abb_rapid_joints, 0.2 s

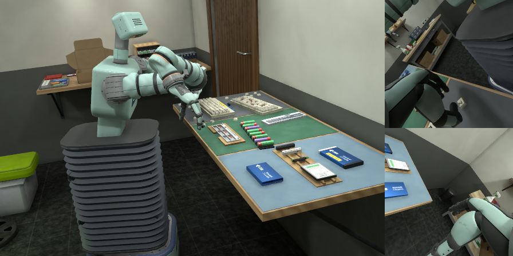R joints 103 24 82 111 -30 -114 -18, 380 -591 1052, 0 0 -100, 60 -80 0, 81, tips 13 -10 103, 18 89 104, 3 90 105. L joints 60 62 -46 124 121 -80 -12, 386 106 862, 0 0 -100, 21 98 0, 15, tips 14 -20 91, 14 -59 92, 5 -37 63. Torso joints 170. Base. Camera 405 -1626 1413, -2 94 -35, 100 -1 -9
T_ROB_R: MoveAbsJ [102.6,23.9,81.6,111.3,-30.3,-114.5,-17.5], vmax, fine, tool0;
T_ROB_R: g_MoveTo 80.6;
T_ROB_R: Set_thumb [12.7,-10.3,103.3];
T_ROB_R: Set_index [17.8,89.0,104.3];
T_ROB_R: Set_middle [3.4,89.6,105.3];
T_ROB_L: MoveAbsJ [59.6,61.6,-45.5,124.1,120.7,-80.4,-12.5], vmax, fine, tool0;
T_ROB_L: g_MoveTo 15.1;
T_ROB_L: Set_thumb [13.8,-20.0,90.7];
T_ROB_L: Set_index [14.0,-58.7,91.6];
T_ROB_L: Set_middle [5.2,-36.6,62.9];
Set_torso [170.2];
Set_base [0.0,0.0,0.0];

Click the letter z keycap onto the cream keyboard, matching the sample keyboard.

T_ROB_R: Set_thumb [12.6,-10.3,103.3];
T_ROB_L: MoveAbsJ [58.7,60.7,-46.1,123.6,119.1,-80.0,-13.0], vmax, fine, tool0;
T_ROB_L: g_MoveTo 15.3;
T_ROB_L: Set_thumb [13.9,-19.4,90.8];
T_ROB_L: Set_index [14.2,-58.0,91.7];
T_ROB_L: Set_middle [4.4,-36.7,62.4];
Set_base [0.0,0.1,0.0];
